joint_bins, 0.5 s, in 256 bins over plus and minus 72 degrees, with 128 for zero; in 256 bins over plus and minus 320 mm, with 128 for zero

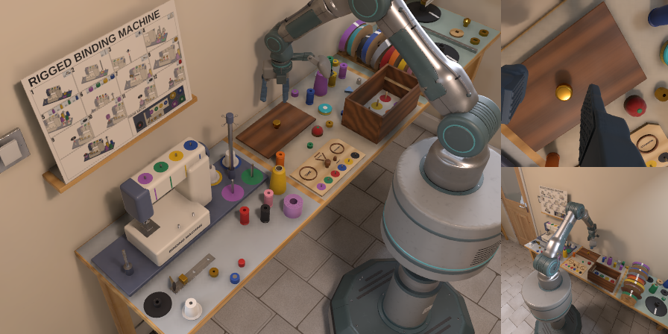R joints -19 47 90 -8 45 -121, 611 171 126, 1 -10 -100, -58 -81 8, 55. Torso joints 188. Base. Camera -546 1018 1341, 57 -36 -74, -53 -85 0

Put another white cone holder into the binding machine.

147 127 128 110 122 120 157 128 128 128 128
